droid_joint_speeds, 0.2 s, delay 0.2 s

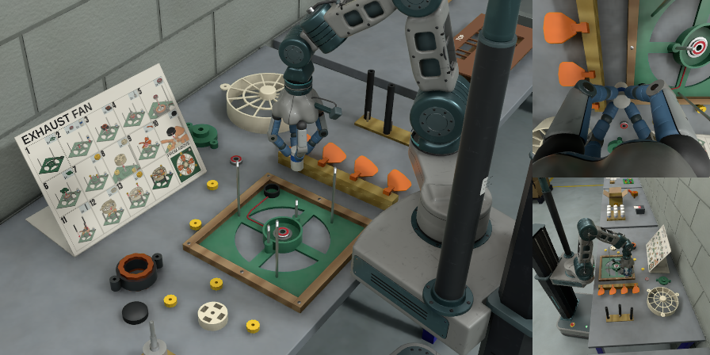R joints 38 -66 8 126 0 46 -28, 458 41 910, 0 0 -100, 55 83 -1, 22, tips 0 -20 156, 21 0 156, 0 21 157, -20 0 156. Torso joints 578. Base. Camera -609 1089 2024, 58 -52 -63, -67 -74 0

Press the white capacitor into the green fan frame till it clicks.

[-0.17, 0.04, 0.23, -0.14, 0.00, -0.09, 0.13, 0.95, 0.000, 0.000, 0.000, 0.000, 0.000, 0.000, 0.000, 0.000, 0.000, 0.000, 0.000, 0.000, 0.000, 0.000, 0.000, 0.00]
